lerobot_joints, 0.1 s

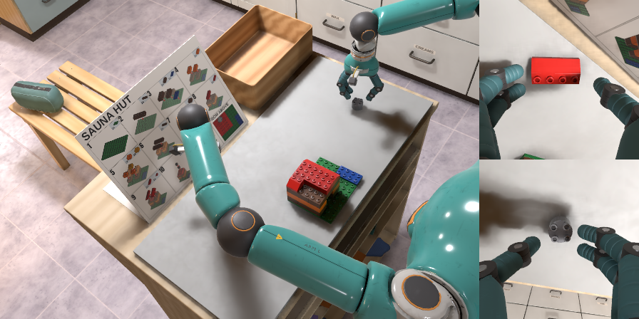R joints 130 86 -99 106 107 -82 29, 493 -295 923, -1 0 -100, 96 27 -1, 40, tips 0 -29 145, 12 28 146, -12 28 147. L joints 121 46 -83 55 -77 87 -19, 669 144 922, 6 -7 -100, 57 -81 9, 75, tips 0 47 146, 12 -46 146, -12 -45 146. Torso joints 383. Base. Camera 46 583 1951, 45 -40 -80, -77 -63 -13
{"right_j1.pos": 130.0, "right_j2.pos": 85.5, "right_j3.pos": -99.4, "right_j4.pos": 106.4, "right_j5.pos": 107.5, "right_j6.pos": -82.1, "right_j7.pos": 29.0, "right_grip.pos": 32, "right_thumb_x.pos": 0.0, "right_thumb_y.pos": -29.4, "right_thumb_z.pos": 145.5, "right_index_x.pos": 11.5, "right_index_y.pos": 27.7, "right_index_z.pos": 146.5, "right_middle_x.pos": -11.5, "right_middle_y.pos": 27.7, "right_middle_z.pos": 146.5, "left_j1.pos": 120.8, "left_j2.pos": 45.8, "left_j3.pos": -83.0, "left_j4.pos": 55.2, "left_j5.pos": -77.5, "left_j6.pos": 86.5, "left_j7.pos": -19.2, "left_grip.pos": 60, "left_thumb_x.pos": 0.0, "left_thumb_y.pos": 47.0, "left_thumb_z.pos": 145.8, "left_index_x.pos": 11.5, "left_index_y.pos": -45.7, "left_index_z.pos": 146.3, "left_middle_x.pos": -11.5, "left_middle_y.pos": -45.4, "left_middle_z.pos": 146.4, "t1.pos": 383.2, "forward.pos": 0.0, "left.pos": 0.0, "turn_left.pos": 0.0}

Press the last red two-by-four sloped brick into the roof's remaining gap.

{"right_j1.pos": 130.0, "right_j2.pos": 85.5, "right_j3.pos": -99.4, "right_j4.pos": 106.4, "right_j5.pos": 107.5, "right_j6.pos": -82.1, "right_j7.pos": 29.1, "right_grip.pos": 32, "right_thumb_x.pos": 0.0, "right_thumb_y.pos": -29.5, "right_thumb_z.pos": 145.5, "right_index_x.pos": 11.5, "right_index_y.pos": 26.9, "right_index_z.pos": 146.4, "right_middle_x.pos": -11.5, "right_middle_y.pos": 27.9, "right_middle_z.pos": 146.5, "left_j1.pos": 120.7, "left_j2.pos": 45.8, "left_j3.pos": -83.1, "left_j4.pos": 55.2, "left_j5.pos": -77.5, "left_j6.pos": 86.5, "left_j7.pos": -19.2, "left_grip.pos": 60, "left_thumb_x.pos": 0.0, "left_thumb_y.pos": 47.0, "left_thumb_z.pos": 145.9, "left_index_x.pos": 11.5, "left_index_y.pos": -45.8, "left_index_z.pos": 146.1, "left_middle_x.pos": -11.5, "left_middle_y.pos": -45.8, "left_middle_z.pos": 146.4, "t1.pos": 383.2, "forward.pos": -0.1, "left.pos": 0.1, "turn_left.pos": 0.0}
